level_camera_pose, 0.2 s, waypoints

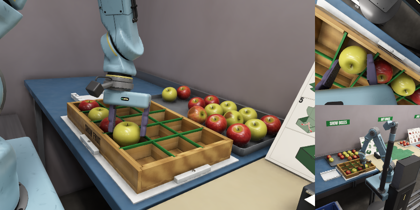R -85 227 520, -4 96 -26, -99 0 16, 64. Base. Camera 299, 2 30 95, 100 -8 0
R479557380496596474401500516064 B500500500

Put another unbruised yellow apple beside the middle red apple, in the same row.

R479559380496596474401500516061
